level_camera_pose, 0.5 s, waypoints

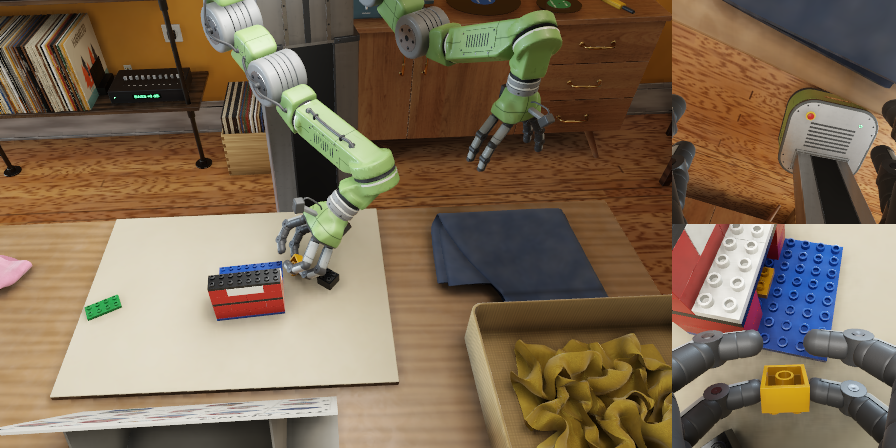R -113 776 673, -67 70 -25, -35 0 94, 23, tips 19 -20 131, 18 20 131, -18 22 132, -18 -22 131. L 344 681 895, -1 100 0, -91 0 -42, 126, tips 18 74 147, 18 -74 147, -18 -74 147, -18 74 147. Base. Camera 824, -2 71 71, 100 2 0
R472694418433570475465500594023t500500500i500500500m500500500r500500500 L586670474499600500409500458126t500500500i500500500m500500500r500500500 B500500500

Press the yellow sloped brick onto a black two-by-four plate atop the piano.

R477693428464593500499500600023m500493497r500506497
